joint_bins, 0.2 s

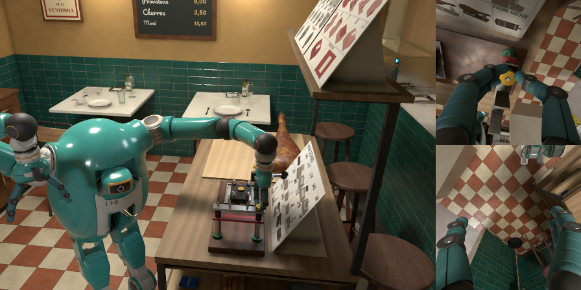R joints 15 130 23 113 137 -94 -53, 301 -320 1194, 0 0 -100, 0 100 0, 126, tips 0 -75 146, 12 74 147, -12 74 147. L joints 98 56 -67 60 -87 101 -12, 591 290 1061, 0 0 -100, 78 -62 0, 13, tips 0 18 143, 12 -8 145, -12 -17 147. Torso joints 473. Base. Camera 1226 -531 1767, -65 63 -42, 69 73 1

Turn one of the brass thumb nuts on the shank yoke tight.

128 128 128 128 128 128 128 255 128 128 128 128 128 128 128 128 128 128 128 128 128 128 128 120 1 128 128 128 128 128 128 128 128 128 128 128 128 128
